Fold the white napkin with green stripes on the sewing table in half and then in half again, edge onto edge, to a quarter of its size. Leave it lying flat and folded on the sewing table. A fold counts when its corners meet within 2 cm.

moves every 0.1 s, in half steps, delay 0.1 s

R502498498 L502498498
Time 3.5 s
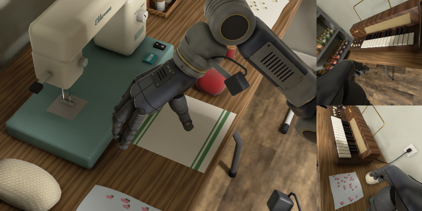C546 R506669397500600500406500466096t515488623i521606624m504606625r487607622l472604602e584671412 L530674312500600500594500534096t515512623i521394624m504394625r487393622l472396602e611675304

Rm500498500
Ri498500500m500481499r500489501l500498501
Ri496500500m500456485r500458494l502476507
Ri495500500m502445462r502437467l506446496
Rm502458456r503449447l507439468
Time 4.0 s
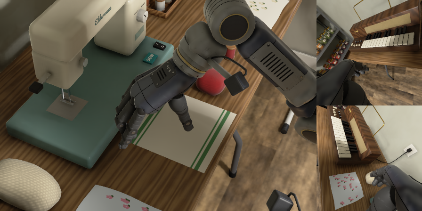C546 R506669397500600500406500466086t515488623i518605624m504573618r487578620l473590608e583671412 L530674312500600500594500534096t515512623i521394624m504394625r487393622l472396602e611674304

Ri498500500m502482469r502476456l505461455
Rr501496479l501489465
Rm500499494l500501483
Rt500501500i500499500m500500495r500501495
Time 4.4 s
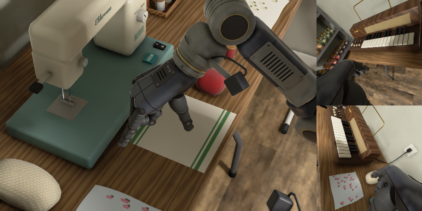C546 R506669397500600500406500466072t515488623i516605624m506544579r490539570l478539564e583671412 L530674312500600500594500534096t515512623i521394624m504394625r487393622l472396602e611674304

R515504510499508504500t500509501i500491501r500501496l501500497
R532514529496520510500t500513501i500488501
R544522542496526512500t500515501i500485501
R547522546496530513500t500513500i500487500e549544425
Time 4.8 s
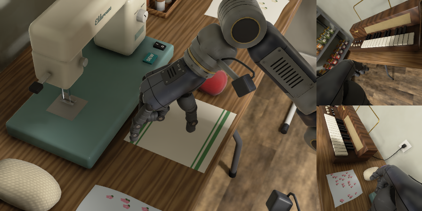C546 R510671401496600498403496476056t515498624i516595625m506544574r490540566l479539560e588675408 L530674312500600500594500534096t515512623i521394624m504394625r487393622l472396602e611674304

R545524546496532513500t500507501i500493501r500500499l500500499e535542406
R546526544496530513500t501523498i501478498m500500497r500500497l500500498e526534401 L502500498
R547526546496530513500t500508500i500493500m500500499r500500499l500500499e520524404
R549526547496532512500t501523496i501478496m500500498r500500498l500500499e516516411
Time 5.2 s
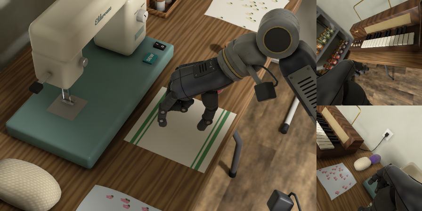C546 R519677412485599497401485499028t516517624i516575625m506544573r490540565l479539559e597684389 L530674312500600500594500534096t515512623i521394624m504394625r487393622l472396602e611674304

R547528546496530512500t499491500i499510500m500500502r500500502l500500501e515508421
R547530546496530513500i499511501e514504427
R549534548496532513500
R549536548496532513500
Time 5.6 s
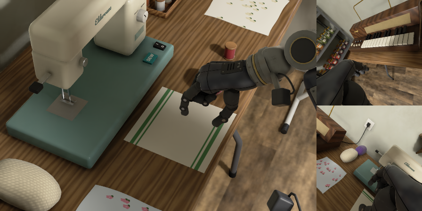C546 R529683422474597498406475523034t515514624i515581625m506544574r490540566l479539559e601686371 L530674312500600500594500534096t515512623i521394624m504394625r487393622l472396602e611675304

R549544548496530512500
R549552548496528512500e514492454
R545564546496526512500e516492462
R540576539497520508500
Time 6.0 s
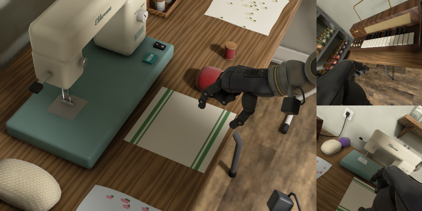C546 R539694433465594501416468544038t515510624i515583626m506544574r490540566l479539559e603685359 L530674312500600500594500534096t515512623i521394624m504394625r487393622l472396602e611674304

R535580532499514506500
R526578525
R519574517500502500500
R516564515
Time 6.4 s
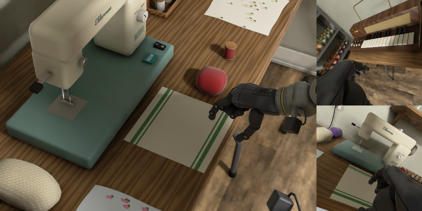C546 R546712440462592503421466551038t515510624i515583626m506544574r490540566l479539559e605684354 L530674312500600500594500534096t515512623i521394624m504394625r487393622l472396602e611674304

R513554510
R511544508
R507528505
hold
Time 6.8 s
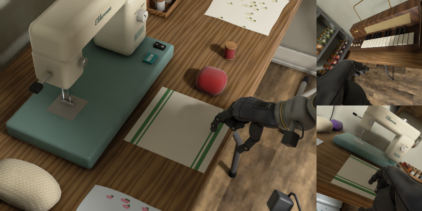C546 R548723443462593503421466552038t515510624i515583626m506544574r490540566l479539559e604684355 L530674312500600500594500534096t515512623i521394624m504394625r487393622l472396602e611675304

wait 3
R502498498
hold
R502496498
hold
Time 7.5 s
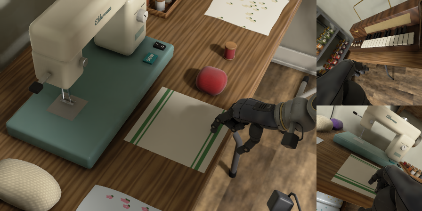C546 R548724443462593503421466552038t515510624i515583626m506544574r490540566l479539559e604684355 L530674312500600500594500534096t515512623i521394624m504394625r487393622l472396602e611675304

R502498498
hold
R502502498
R500512498
R497520495
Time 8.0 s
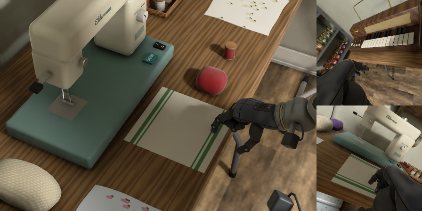C546 R548724442462593503421466552038t515510624i515583626m506544574r490540566l479539559e604684355 L530674312500600500594500534096t515512623i521394624m504394625r487393622l472396602e611675304

R497522495
R500520498
R502514500
R502508500
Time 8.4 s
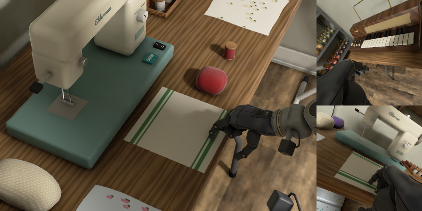C546 R547729442462593503421466551038t515510624i515583626m506544574r490540566l479539559e604684355 L530674312500600500594500534096t515512623i521394624m504394625r487393622l472396602e611675304

R502504498
hold
hold
hold
R509500497
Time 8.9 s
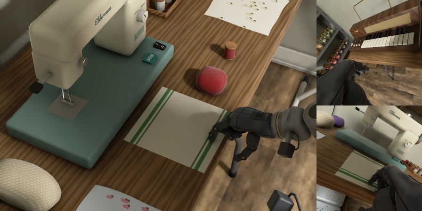C546 R547730442462593503421466551039t515510624i515583626m506544574r490540566l479539559e604684355 L530674312500600500594500534096t515512623i521394624m504394625r487393622l472396602e611675304

R517500495i500500499
R522500491
R524500492500498500500
R524500492i500499500
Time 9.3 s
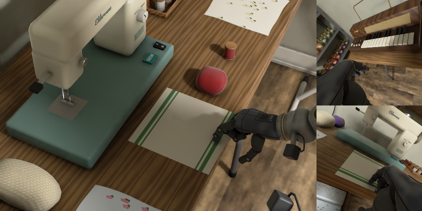C546 R550730441462593503421466551039t515510624i515584625m506544574r490540566l479539559e604684354 L530674312500600500594500534096t515512623i521394624m504394625r487393622l472396602e611675304

R519500493
hold
R504498499
hold
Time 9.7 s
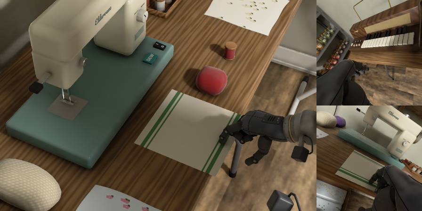C546 R553730440462593503421466551039t515510624i515584625m506544574r490540566l479539559e604684353 L530674312500600500594500534096t515512623i521394624m504394625r487393622l472396602e611674304

Ri500498501
R502498498502498502500t500504500i500494500
R500494500506500515500t500505500i500494500
R501490504512500526500t500505500e507498497
R508490515515500531500t500504500i500498500
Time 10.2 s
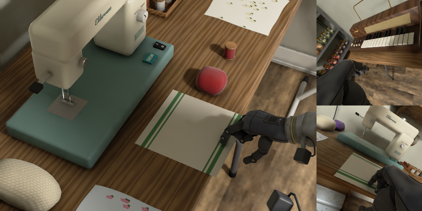C546 R553729440455589505423459549033t515514624i515578625m506544574r490540566l479539559e604684353 L530674312500600500594500534096t515512623i521394624m504394625r487393622l472396602e611674304

R512494526515502533500t501509499i501490499m500500499r500500499l500500499
R516502539515502533500t500501500i500499500m501500500l501500500
R517508545515500533500t501509499i501490499m500500499l500500499
R511508542515500533500t500497501i500504501m500500501l500500501
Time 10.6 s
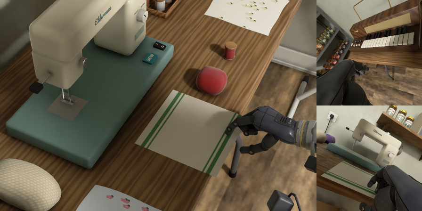C546 R554729447435575515437436544024t515519624i515574625m506544574r490540566l479539559e602685357 L530674312500600500594500534096t515512623i521394624m504394625r487393622l472396602e611674304

R501508533515502531500
R486506522513502522500r500500501
R480502513508500513500
R485500506503500507500i499501500
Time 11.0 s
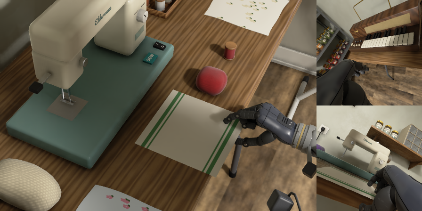C546 R552730455422558523451421537028t515517625i516576626m506544575r490540566l478539560e597686370 L530674312500600500594500534096t515512623i521394624m504394625r487393622l472396602e611674304

hold
hold
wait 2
R505496497t500505500i500495500
R507490495t500506500i500494500
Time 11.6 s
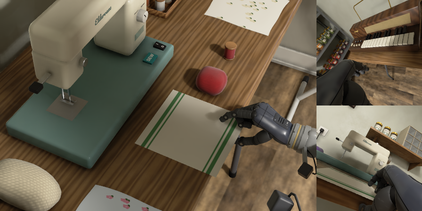C546 R551730455421557523453420536028t515517625i515577626m506544575r490540566l478539560e597686372 L530674312500600500594500534096t515512623i521394624m504394625r487393622l472396602e611674304

R507488495i500494500
R507488495t500505500i500493500
R507488495t500505500i500493500
R507490495t500505500i500493500
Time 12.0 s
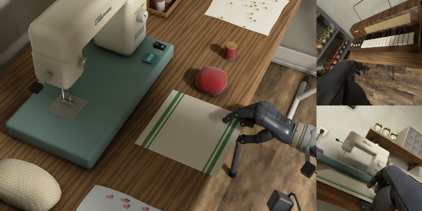C546 R552728454421557523453420536019t515523625i515570626m506544575r490540566l478539560e597686370 L530674312500600500594500534096t515512623i521394624m504394625r487393622l472396602e611674304

R505492495t500505500i501493500
R505492495t500505500i501493500
R507492495t500505500i501493500
Rt500505500i501493500
